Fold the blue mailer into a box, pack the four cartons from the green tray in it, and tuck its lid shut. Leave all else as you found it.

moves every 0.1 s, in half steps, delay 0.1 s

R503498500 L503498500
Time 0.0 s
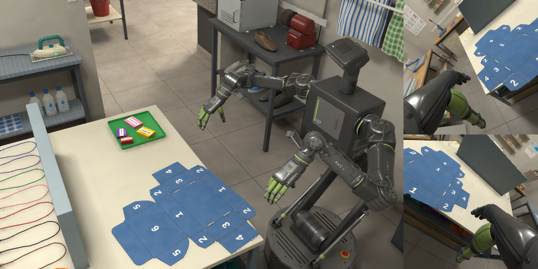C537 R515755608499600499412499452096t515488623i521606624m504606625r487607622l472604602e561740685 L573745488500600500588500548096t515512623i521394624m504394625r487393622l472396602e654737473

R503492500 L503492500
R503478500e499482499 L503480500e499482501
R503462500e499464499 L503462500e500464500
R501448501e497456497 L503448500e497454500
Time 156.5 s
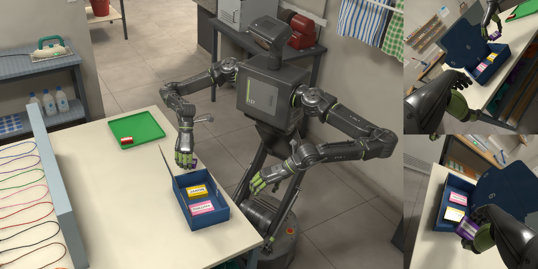C537 R490766548500600500500500400045t516519624i521580625m504579625r487577621l472576609e464738641 L561758503483599499598517506066t515494624i521412626m504413625r487412622l473411609e667715519

R535498401500470500500
R535498401497470500500
R535498401497470500500
R534500403497470500500
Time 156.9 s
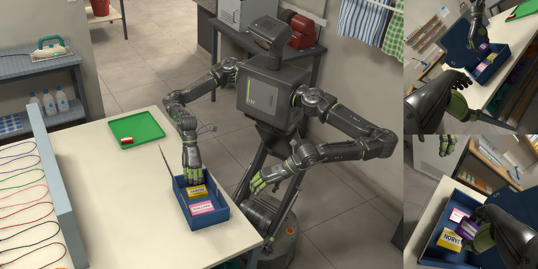C537 R499766522500600501526501403045t516519624i521580625m504579625r487577621l472576609e472736619 L561758503483598499598517506066t515494624i521412626m504413625r487412622l473411609e667715519

R528510421497474500500
R517522453497484500500
R507524481497492500500
R500512497
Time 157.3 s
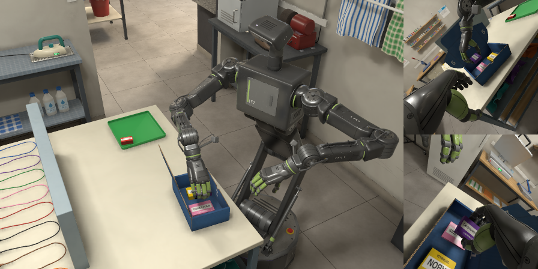C537 R503770513500600500536500407045t516519624i521580625m504579625r487577621l472576609e479736608 L561758503483598499598517506066t515494624i521412626m504413625r487412622l473411609e667715519

Rt498511498m500498500
hold
hold
hold
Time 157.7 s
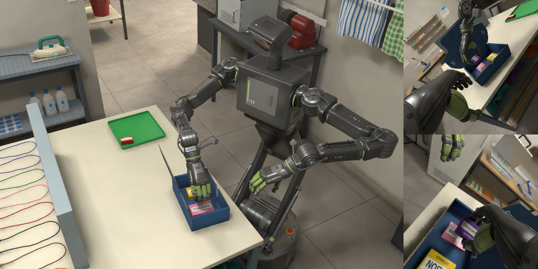C537 R503771512500600500536500407045t515519624i521579625m504579625r487577621l472576609e479736608 L561758503483598499598517505066t515494624i521412626m504413625r487412622l473411609e667715519

hold
R498498504
R497498505t500511499
hold
hold
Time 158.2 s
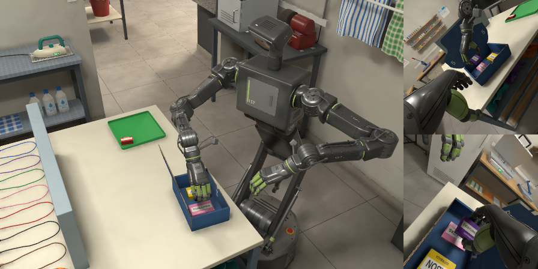C537 R502771513500600500536500407046t515519624i521579625m504579625r487577621l472576609e479737608 L561758503483598499598517506066t515494624i521412626m504413625r487412622l473411609e667715519

R500498503501500501500
R500500503
R500516503
R500540503
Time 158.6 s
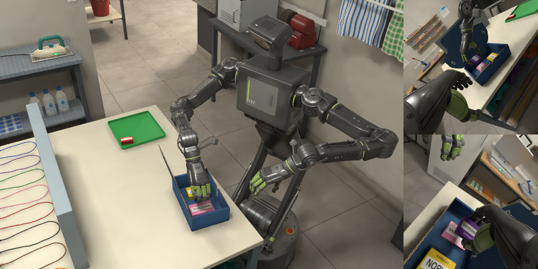C537 R502771513500600500536500407045t515519625i521579625m504579625r487577621l472576609e479737608 L561758503483598499598517506066t515494624i521412626m504413625r487412622l473411609e667715519

R500564503t501511498r500498500
R500574503e512530505
R500562503e510522505
R500536503t500508499i500495500
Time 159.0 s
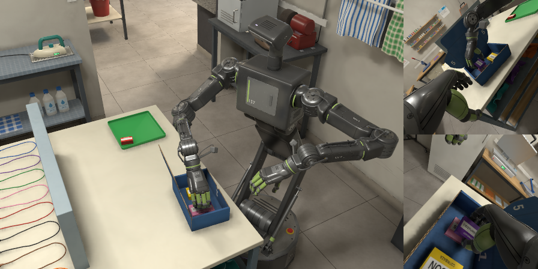C537 R502786513500600501536501407045t516519625i521579625m504579625r487577622l472576609e482743609 L561758503483598499598517506066t515494624i521412626m504413625r487412622l473411609e667715519

R500514503t500503500i500498500m500499500r500499500
Rt500499500i500501500m500501500r500501500l500501500
Rt500497500i500503500m500504500r500504500l500504500
Rt500495500i500505500m500506500r500506500l500506500
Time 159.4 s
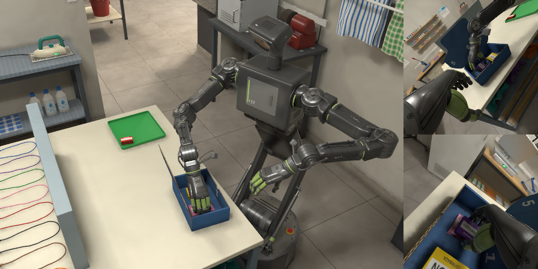C537 R502789513500600500536500407048t516517625i521581625m504580625r487578622l472576609e482744609 L561758503483598499598517506066t515494624i521412626m504413625r487412622l473411609e667715519

Rt500491500i500506500m500507500r500506500l501507500
Rt500494500i500502500m500502500
Ri500499500m500499500l500504500
Rr501500500
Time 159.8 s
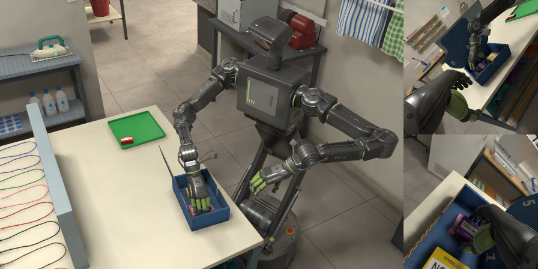C537 R502789513500600500536501407060t515510625i521585625m504585625r487584622l473585609e482744609 L561758503483598499598517506066t515494624i521412626m504413625r487412622l473411609e667715519

hold
R500496503
hold
R500490503
R500468503
